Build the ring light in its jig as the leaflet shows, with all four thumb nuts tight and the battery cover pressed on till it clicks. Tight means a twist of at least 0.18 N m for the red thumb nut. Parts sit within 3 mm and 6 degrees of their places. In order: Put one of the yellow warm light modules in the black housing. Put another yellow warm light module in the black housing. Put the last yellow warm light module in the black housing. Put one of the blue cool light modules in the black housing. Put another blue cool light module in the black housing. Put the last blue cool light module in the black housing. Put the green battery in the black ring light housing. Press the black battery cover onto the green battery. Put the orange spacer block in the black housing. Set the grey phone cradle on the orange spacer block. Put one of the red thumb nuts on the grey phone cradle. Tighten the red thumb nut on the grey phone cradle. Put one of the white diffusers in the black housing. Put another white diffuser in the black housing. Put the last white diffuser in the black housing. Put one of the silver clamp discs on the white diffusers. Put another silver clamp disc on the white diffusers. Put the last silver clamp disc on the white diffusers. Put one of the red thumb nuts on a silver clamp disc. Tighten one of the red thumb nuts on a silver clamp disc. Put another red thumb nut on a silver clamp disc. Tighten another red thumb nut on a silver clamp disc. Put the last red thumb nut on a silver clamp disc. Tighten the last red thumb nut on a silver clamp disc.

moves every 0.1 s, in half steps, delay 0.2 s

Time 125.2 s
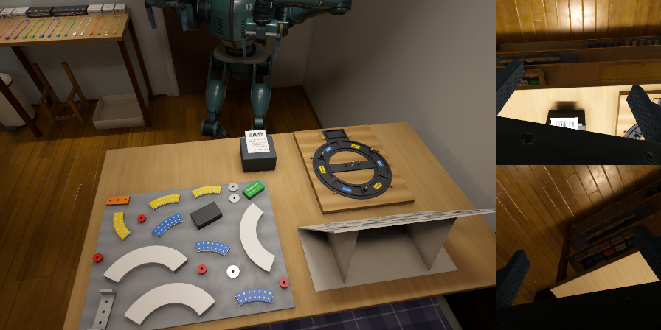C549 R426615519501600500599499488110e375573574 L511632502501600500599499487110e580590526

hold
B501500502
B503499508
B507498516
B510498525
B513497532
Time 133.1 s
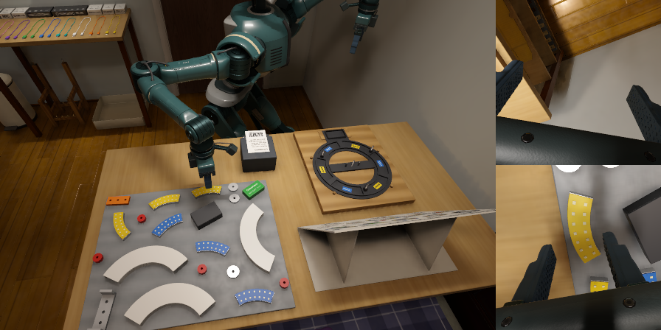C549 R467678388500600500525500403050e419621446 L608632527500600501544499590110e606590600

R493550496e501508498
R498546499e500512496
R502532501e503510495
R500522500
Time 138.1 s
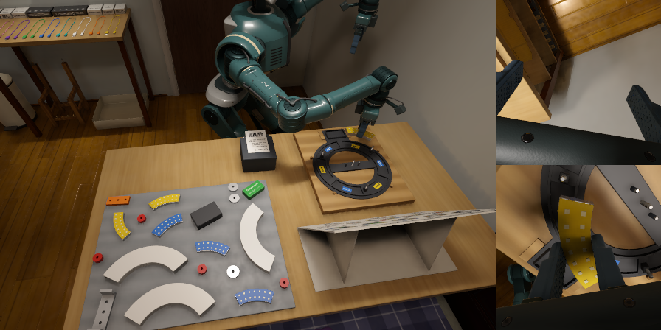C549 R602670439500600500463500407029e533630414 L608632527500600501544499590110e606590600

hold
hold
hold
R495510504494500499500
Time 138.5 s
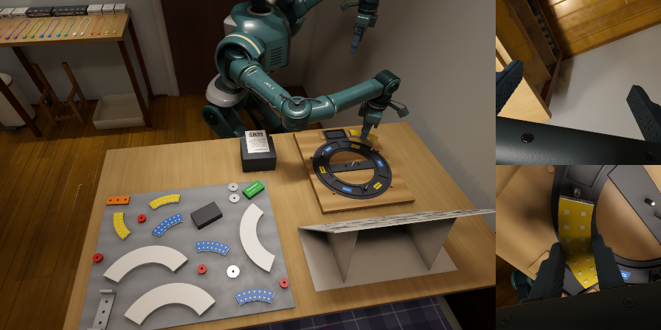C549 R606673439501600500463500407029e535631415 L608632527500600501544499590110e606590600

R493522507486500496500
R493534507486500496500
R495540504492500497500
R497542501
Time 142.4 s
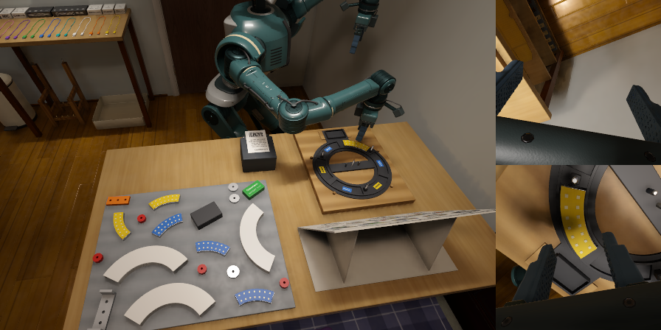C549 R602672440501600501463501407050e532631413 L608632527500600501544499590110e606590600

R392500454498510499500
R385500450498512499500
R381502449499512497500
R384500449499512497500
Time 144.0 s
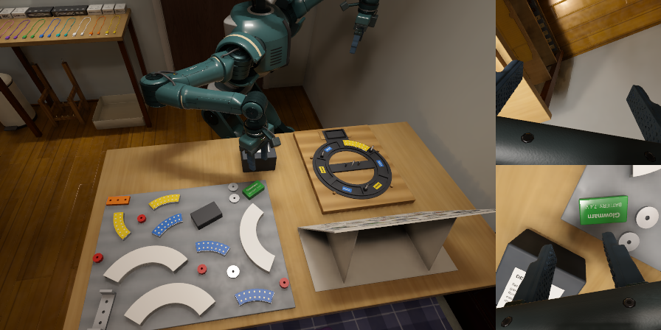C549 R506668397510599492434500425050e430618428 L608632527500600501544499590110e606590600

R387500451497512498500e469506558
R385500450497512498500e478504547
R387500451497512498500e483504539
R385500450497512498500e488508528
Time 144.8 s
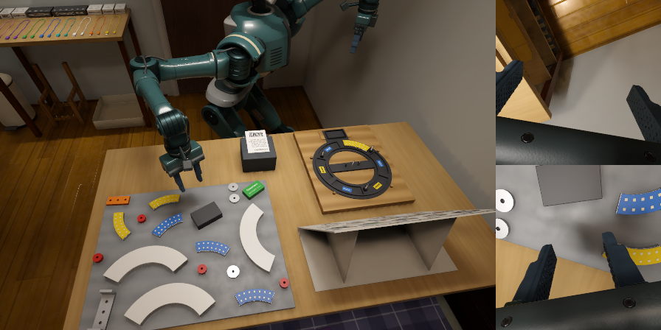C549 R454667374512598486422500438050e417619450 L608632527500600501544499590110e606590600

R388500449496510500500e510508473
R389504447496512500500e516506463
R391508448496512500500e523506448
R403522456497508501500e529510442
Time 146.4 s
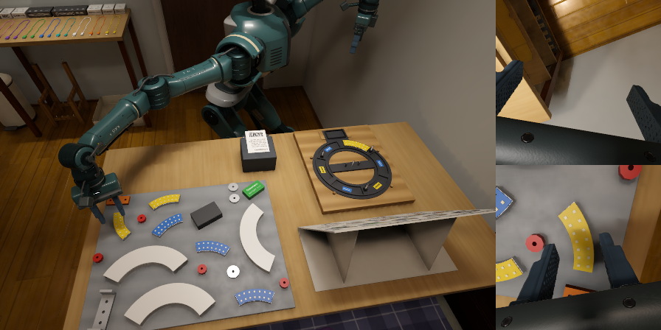C549 R403676351511597479413500451044e427625432 L608632527500600501544499590110e606590600

R497550505
R500550504
R502538501
R500522500
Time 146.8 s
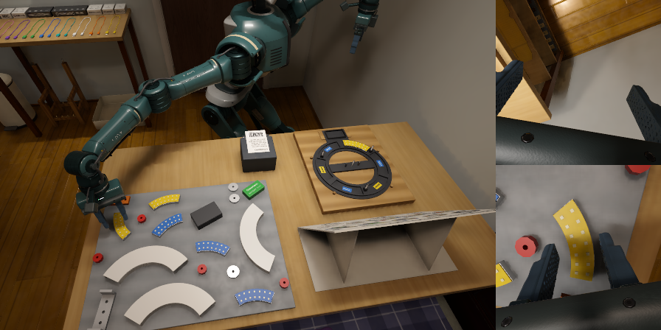C549 R403685352512597479414500450044e427629432 L608632527500600501544499590110e606590600

R500510500
hold
hold
R500500500500498500460
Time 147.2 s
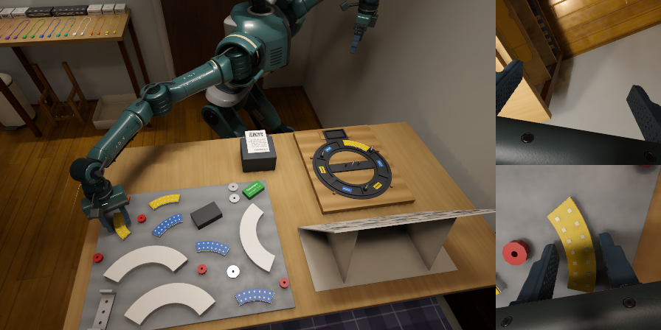C549 R403691352512597479414499450044e427632432 L608632527500600501544499590110e606590600

R500500500500498500460
R500500500500500500460
R500500500500500500465
hold
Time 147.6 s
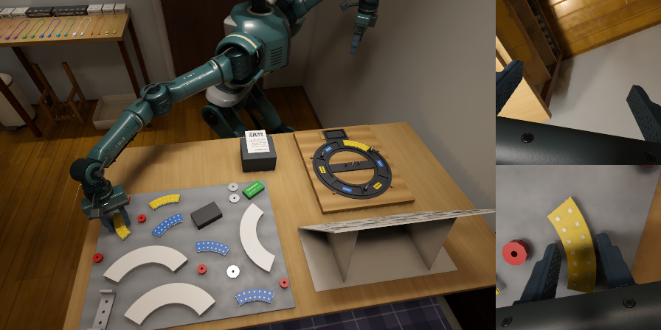C549 R403691352512597479414499449035e427632432 L608632527500600501544499590110e606590600

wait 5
R500498500
R500492500
R500482500
R502460501
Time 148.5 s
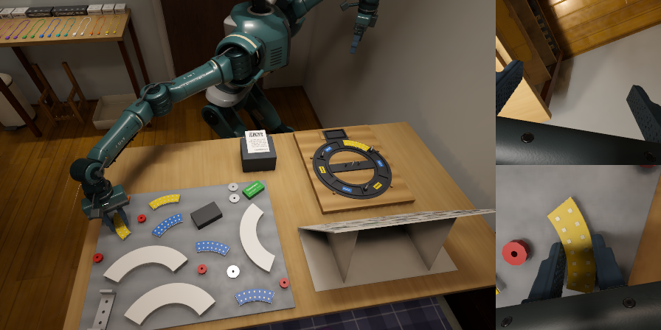C549 R403691352512597479414499449029e427632432 L608632527500600501544499590110e606590600

R506436501
R526430504501494498500
R550438510501488498500e482478529
R578462515500480500500
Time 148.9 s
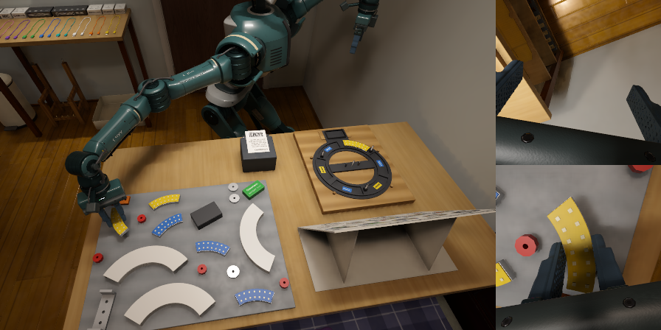C549 R403682352512597479414499449029e426627433 L608632527500600501544499590110e606590600

R603484520500474500500
R618498522501472498500
R623500525501470498500
R623500525501470498500e496508507
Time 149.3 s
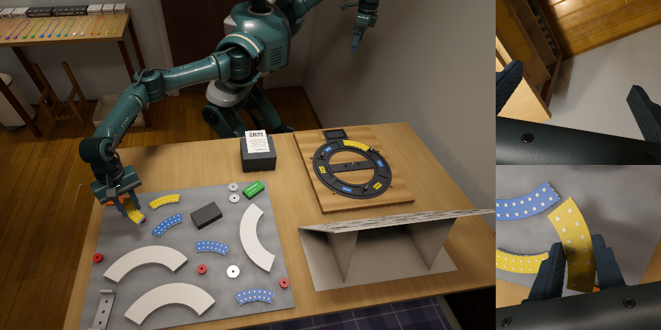C549 R420673356514597481422499437029e421624441 L608632527500600501544499590110e606590600

R626500524501468498500
R626502524501468498500
R626502524501470498500
R624500523501470498500e516504470
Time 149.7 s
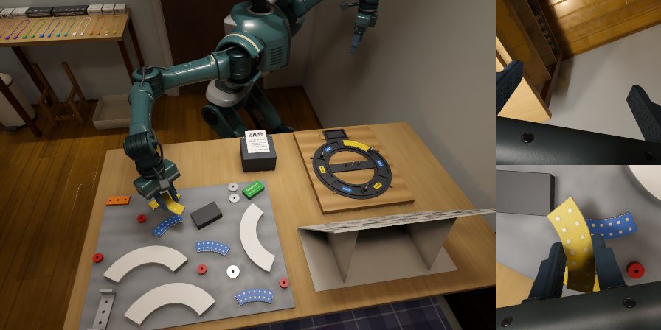C549 R447672361518597485439499421029e420624443 L608632527500600501544499590110e606590600

R624500523501470498500e520508463
R624498523499470497500e530502455
R624498523498468499500e533500450
R624500523500468500500e545502443
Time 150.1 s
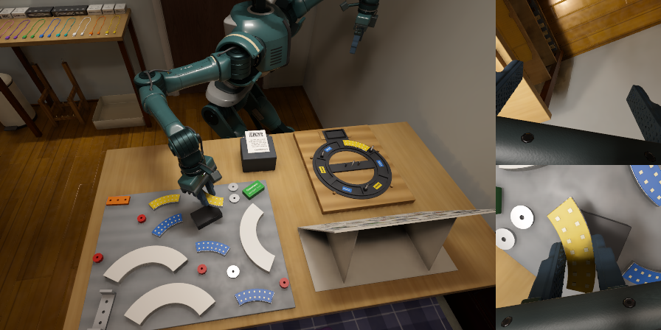C549 R475673367521597490459500409029e424624436 L608632527500600501544499590110e606590600

R622500524501470498500e551500440
R623500525501470498500
R626498524500470500500
R622498524500470500500
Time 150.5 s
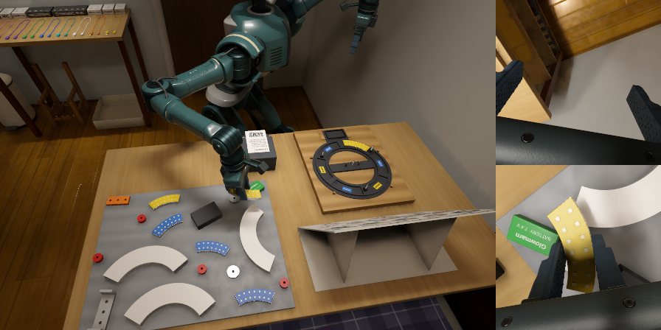C549 R502673373523597496481500402029e433624425 L608632527500600501544499590110e606590600

R622498524498470499500
R622500524498470499500
R624500523500470500500
R624498523501470498500
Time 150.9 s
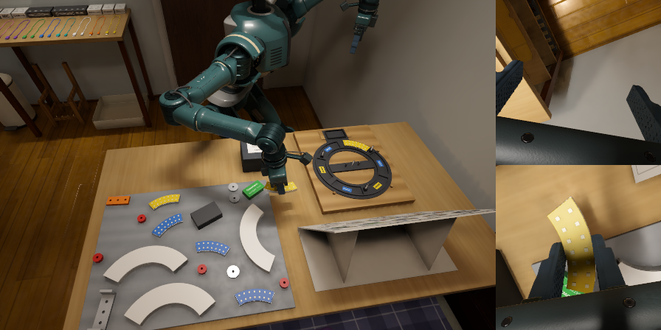C549 R530673379523597501505500400029e449624411 L608632527500600501544499590110e606590600

R622498524498470499500
R622498524498470499500e612500475
R624498523498470499500e621498483
R624498523498470499500e621498495
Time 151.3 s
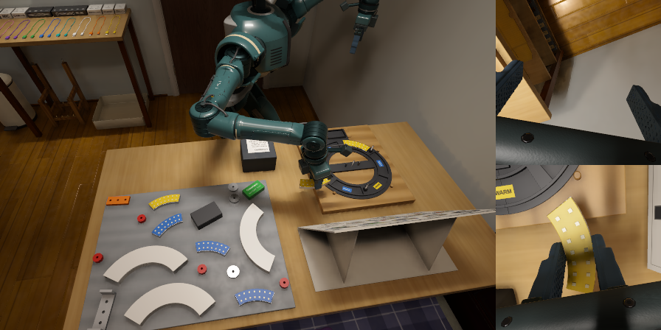C549 R557673384522597507528501404029e473626402 L608632527500600501544499590110e606590600

R622500524500470500500e625498507
R620498523500472500500
R621498521499474497500
R608500520499480497500
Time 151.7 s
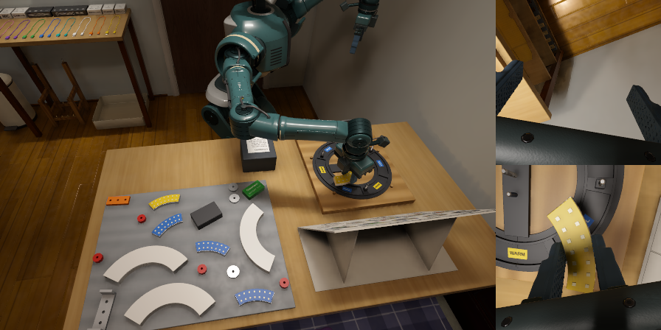C549 R585673390520597512549501413029e501625401 L608632527500600501544499590110e606590600

R586502513498486499500
R557506507498492499500
R530512505
R510512499
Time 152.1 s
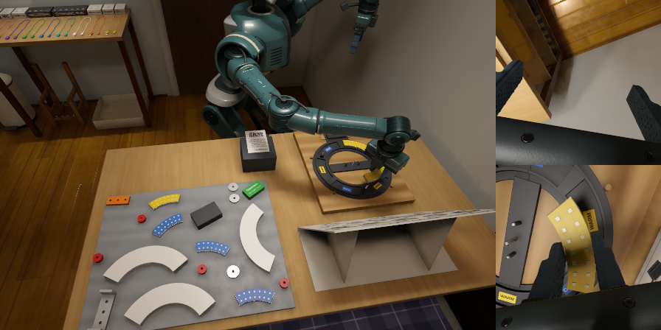C549 R608673395518597516563501422029e527625410 L608632527500600501544499590110e606590600

hold
hold
R500506496507500500500
R500516493515500498500
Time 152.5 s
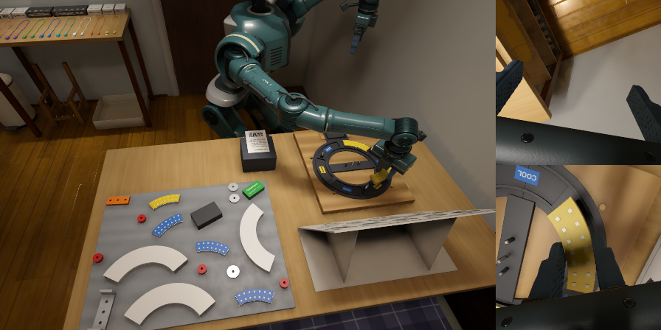C549 R612675396518597516564501423029e531626413 L608632527500600501544499590110e606590600

R500526496514500500500
R500530496509500501500
R501528498
R498526499
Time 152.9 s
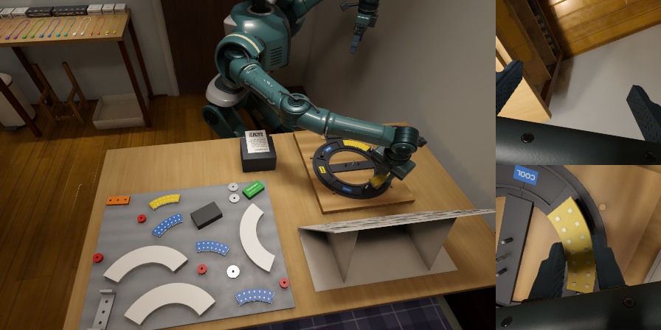C549 R612679395518595523564507423029e534628414 L608632527500600501544499590110e606590600

R500520500500500500500
R501514498
R501508498502500501500
R499504497
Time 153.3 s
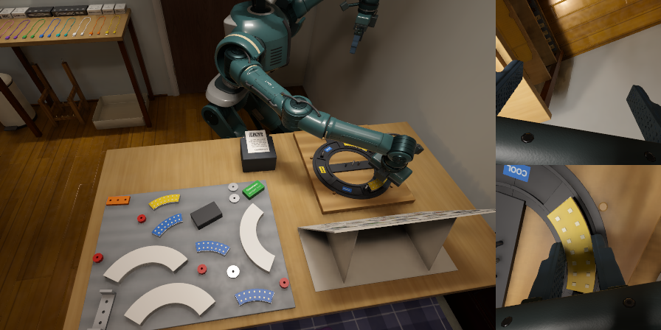C549 R612684395518595525564508423029e535630416 L608632527500600501544499590110e606590600

R498502496495502497500
R497504498490504494500
R496506500488502497500
R499508502488500500500
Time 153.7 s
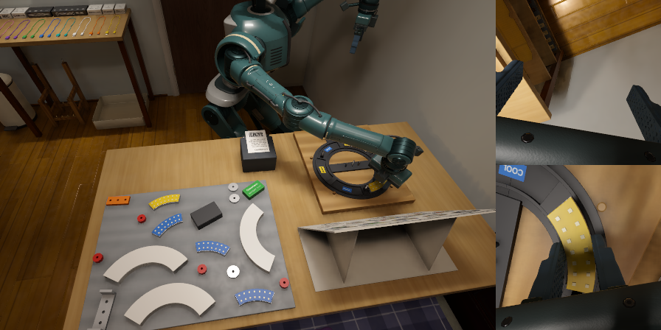C549 R612686394519595524563507423029e535631415 L608632527500600501544499590110e606590600

R502508501492500502500
R502504501495500504500
R502502501496498502500
hold
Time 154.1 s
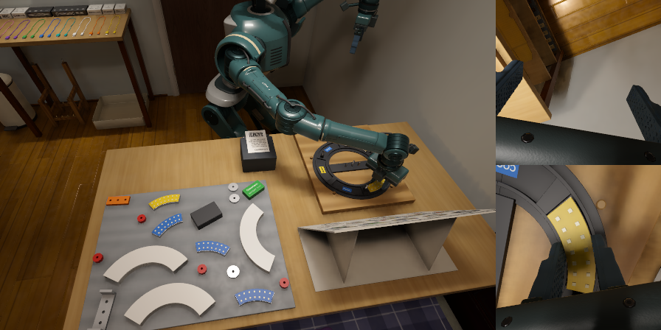C549 R612687394520597516563500422029e531631412 L608632527500600501544499590110e606590600

hold
R500500500500500500521
hold
hold
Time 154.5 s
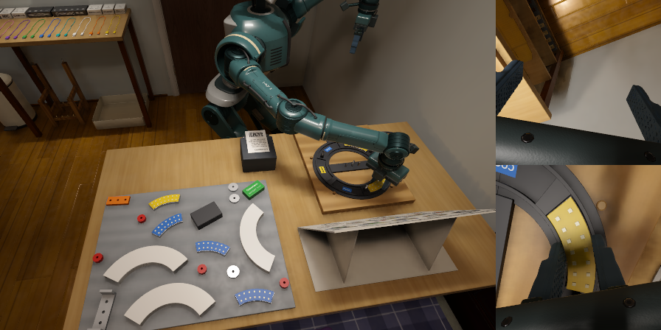C549 R612687394519597515563499423029e531631413 L608632527500600501544499590110e606590600

hold
hold
hold
hold
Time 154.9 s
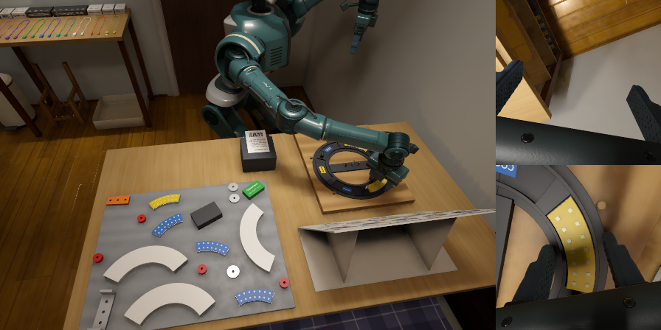C549 R612687394519597515563499423050e531631413 L608632527500600501544499590110e606590600

hold
R500498500
R500490500
R500478500
R500458500
R498444499
R489454498499502502500
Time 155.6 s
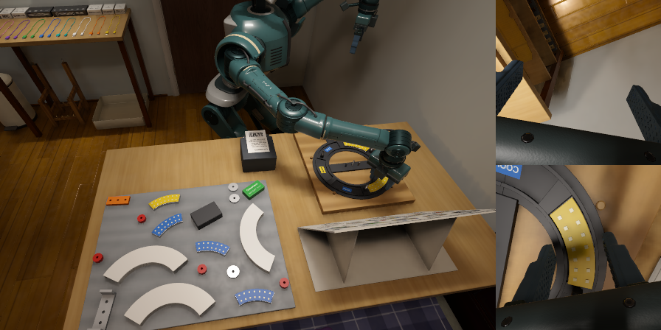C549 R612684394519597515563499423050e531630413 L608632527500600501544499590110e606590600

R475474499
R448492496499502502500
R418498491498504503500
R393502490498506503500
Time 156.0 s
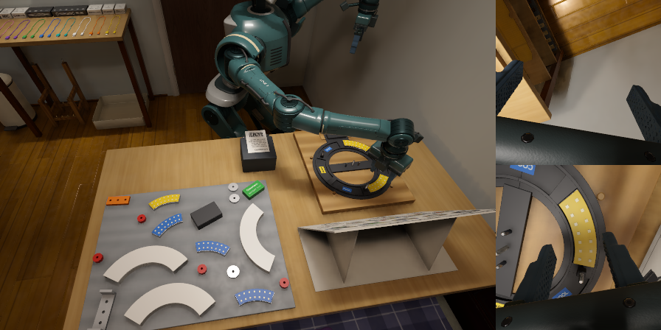C549 R608675394518597514563499422050e528626411 L608632527500600501544499590110e606590600

R379502490500506504500
R370502490500508504500
R370502490499508506500
R371502488499506506500
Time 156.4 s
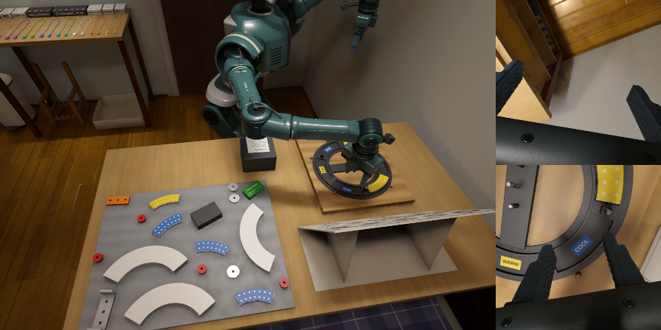C549 R584675392517598511559499419050e505626402 L608632527500600501544499590110e606590600

R371500488500506504500
R373500489500506504500
R373502489499506506500
R374502490499506506500
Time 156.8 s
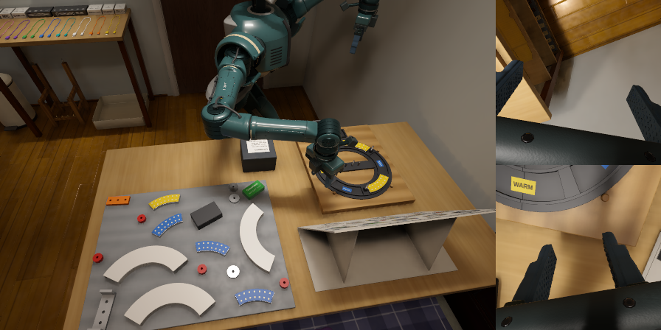C549 R556675389514599508554499416050e478626401 L608632527500600501544499590110e606590600

R373500489499508506500
R370500490498508503500e400498551
R370500490498506503500e405500558
R373500489499506506500e417500561
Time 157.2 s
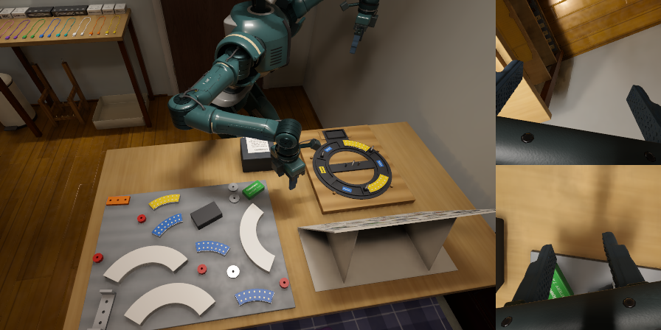C549 R528675386511599505550499413050e454624409 L608632527500600501544499590110e606590600

R375500488499506506500e428498563
R374502490500508504500e432502568
R372500491500508504500
R373500489499506506500
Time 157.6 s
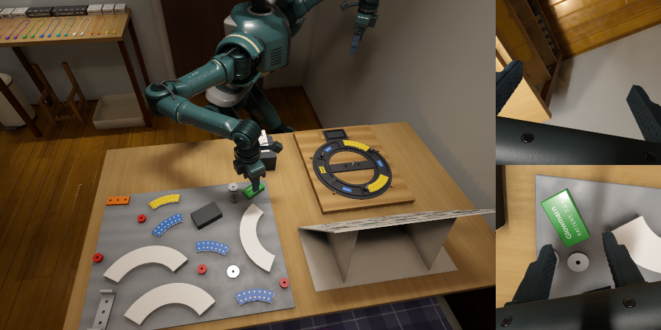C549 R499675383508600503546499411050e435624422 L608632527500600501544499590110e606590600

R375500488499506506500e459494562
R374500487500508504500e463502559
R375500488498508503500e472504553
R376502491499506506500e477498549
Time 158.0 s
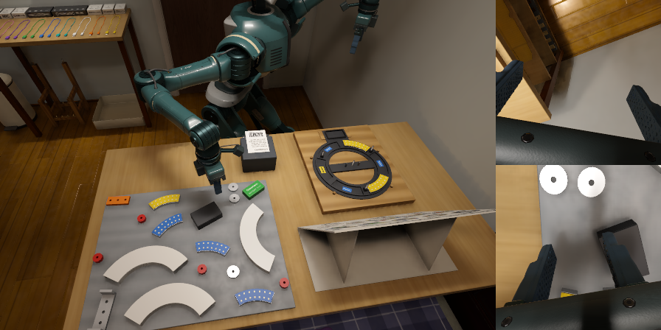C549 R471675380505600501541499409050e423623438 L608632527500600501544499590110e606590600

R379502490499506506500
R393500490
R415500492498502503500
R448506496500502504500
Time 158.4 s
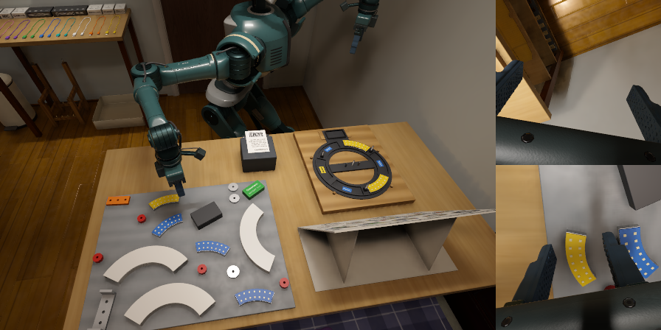C549 R444675378502600499536499407050e417624448 L608632527500600501544499590110e606590600

R475508499
R489506498
R498502499
hold
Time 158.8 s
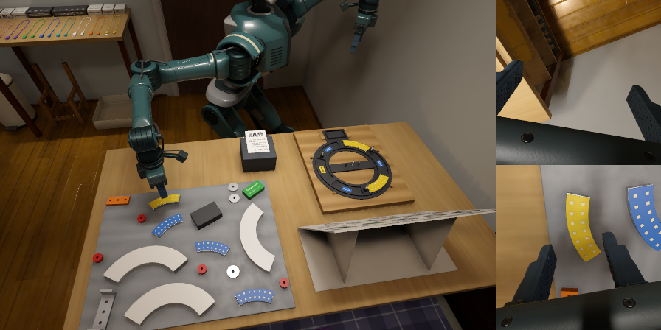C549 R433676377500600499535499406050e416623451 L608632527500600501544499590110e606590600

hold
R500504500500500500494
R500510500
R497522498e499516502
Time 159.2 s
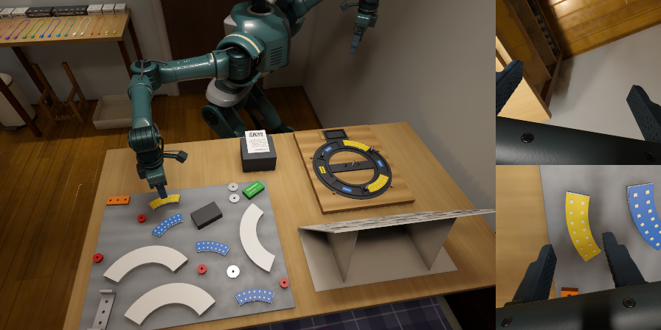C549 R433676377500600499535499406050e416623451 L608632527500600501544499590110e606590600

R495532497498498499500
R495538497498496499500
R497542498
R498542499
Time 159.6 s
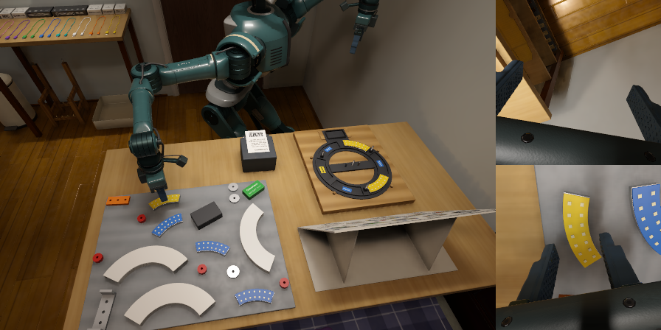C549 R433682376501600499536498407044e416625451 L608632527500600501544499590110e606590600

R500538500
R500524500
R500512500
hold
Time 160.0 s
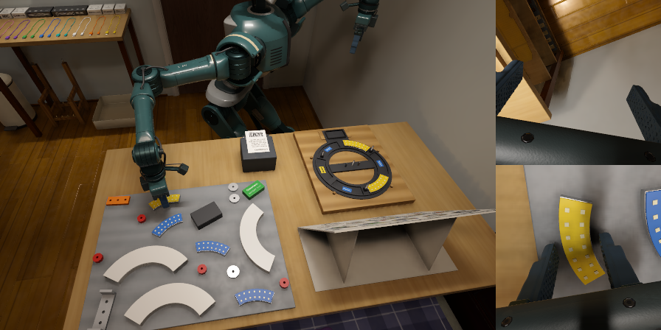C549 R432690376501600499537498407044e417628450 L608632527500600501544499590110e606590600

hold
R500500500
hold
R500500500500500500460
R500500500500500500460
R500500500500500500460
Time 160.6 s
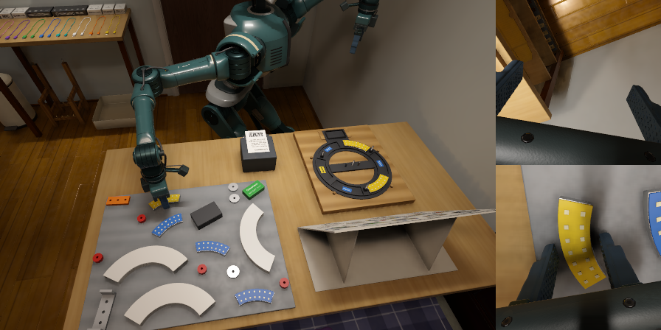C549 R432691376501600498537498407044e417628450 L608632527500600501544499590110e606590600

R500500500500500500467
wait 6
R500498500
R500492500
R500480500e499498502
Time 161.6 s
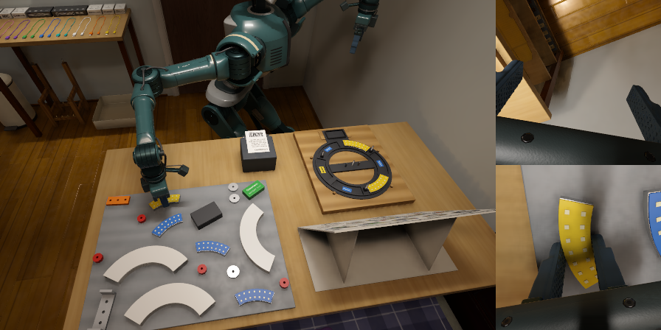C549 R432691376501600498537498407029e417628450 L608632527500600501544499590110e606590600

R502456501e499494502
R508432503501498498500
R526420507501492498500
R551418513502484501500
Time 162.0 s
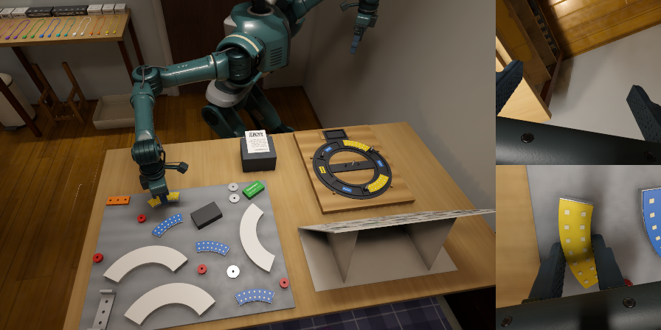C549 R432686376501600498537498407029e416627451 L608632527500600501544499590110e606590600

R580432519502476501500e505484489
R601454523500470500500
R615476527501466498500
R619492529501464498500
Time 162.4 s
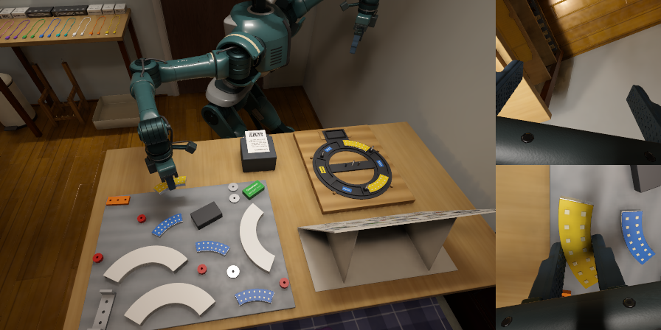C549 R443669379501600499547499412029e417621450 L608632527500600501544499590110e606590600

R620498530501464498500e518504459
R620500530501464498500e524510449
R620500527501464498500
R619500529500464500500
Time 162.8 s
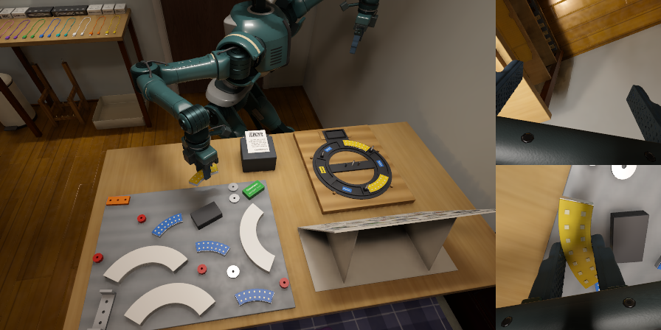C549 R469666386501600500569499428029e420621443 L608632527500600501544499590110e606590600

R620500530500464500500
R619500529501464498500e563508426
R621500528501464498500e574512423
R620500530500464500500
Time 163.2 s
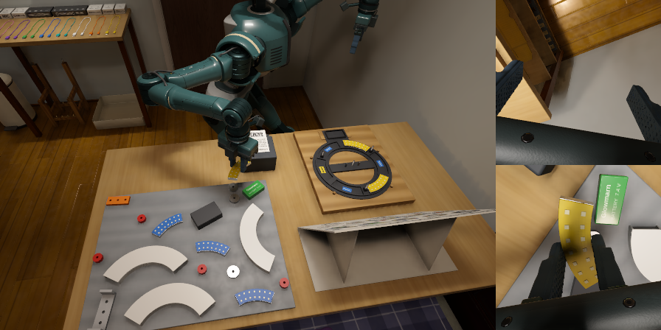C549 R496666393501600500586499450029e429621428 L608632527500600501544499590110e606590600

R620498530500464500500
R619500529500464500500
R619500529499464497500
R620502527499464497500
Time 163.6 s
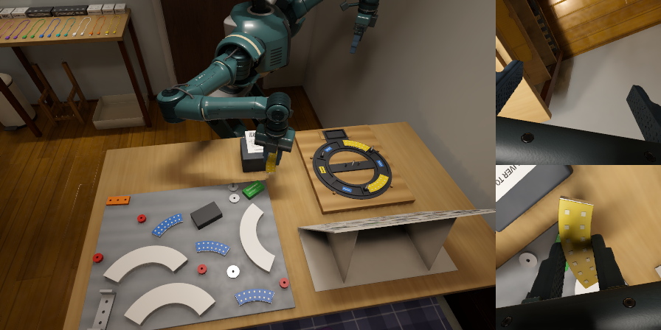C549 R523666400500600501597500476029e449623412 L608632527500600501544499590110e606590600

R619508529500466500500e617510464
R616520530500470500500
R600534525498478499500
R577544517498486499500
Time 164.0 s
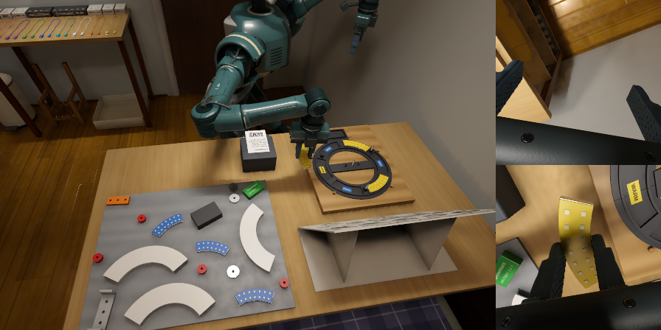C549 R549667407500600502600500503029e475626402 L608632527500600501544499590110e606590600

R548536511499492497500
R523522505
R506510501
hold
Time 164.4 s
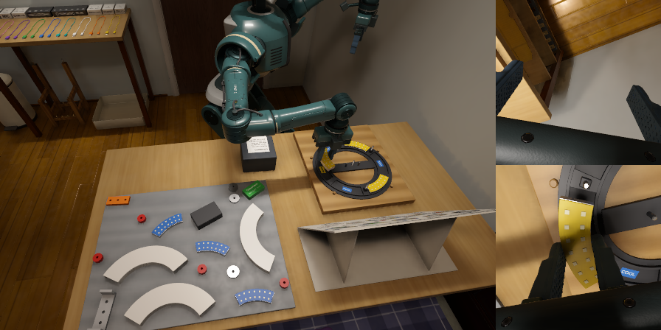C549 R566675412500600501599499515029e492629400 L608632527500600501544499590110e606590600

hold
hold
R499506497495500492500
R500514496492498486500
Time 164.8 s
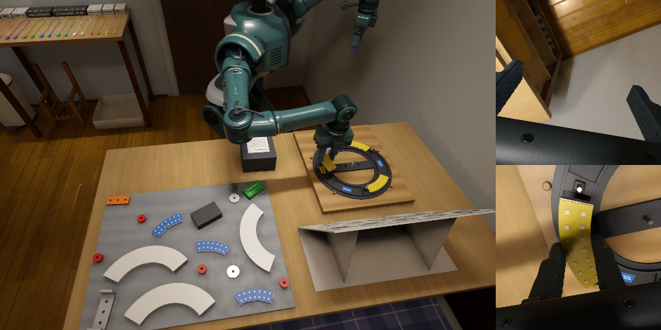C549 R567676412501600501599499515029e492630400 L608632527500600501544499590110e606590600

R499524497491498488500
R499530497494500491500
R499528497
R498522499
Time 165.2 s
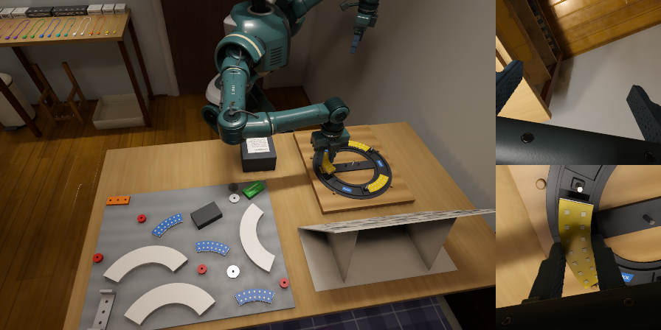C549 R567680411509599496598492516029e489630400 L608632527500600501544499590110e606590600

R500518500
R500514500
R499508502501500498500
R499504502
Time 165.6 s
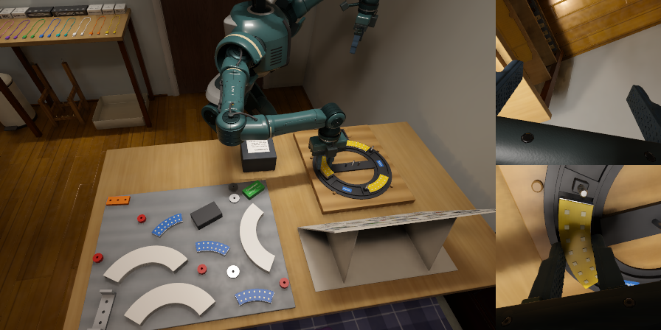C549 R567685411510599495598491516029e487632400 L608632527500600501544499590110e606590600

R499504502500502504500
R499504502500504512500
R501504503503502514500
R502506501505500510500
